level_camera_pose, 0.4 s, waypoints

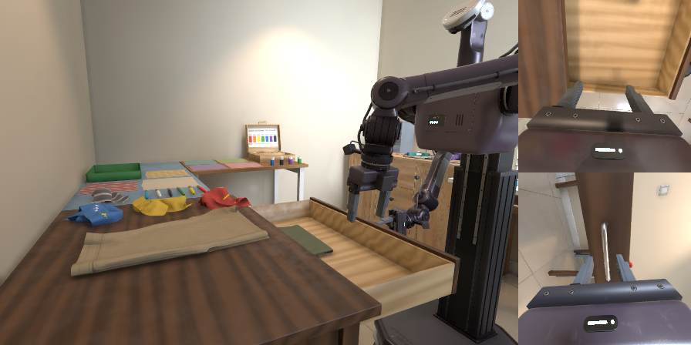R 463 408 1061, -91 14 -38, -13 -99 -6, 42. L 263 222 681, -5 99 13, 92 0 39, 81. Base. Camera 451, 0 17 99, 100 0 0
R616602515409514462487401494042 L566556420495599513592500539081 B500500500

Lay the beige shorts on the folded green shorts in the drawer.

R615592524410519462487402482047
